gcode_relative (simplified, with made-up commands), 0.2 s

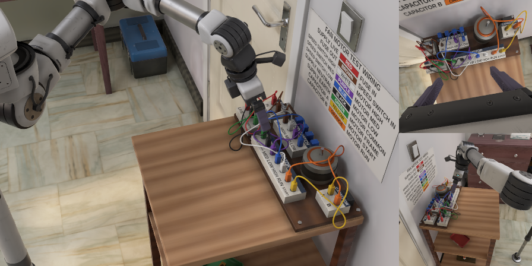R 724 -230 1002, 29 -10 -95, -30 -95 1, 110. Base. Camera 80 -944 1802, 41 61 -68, 83 -56 -1

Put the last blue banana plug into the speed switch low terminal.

M2
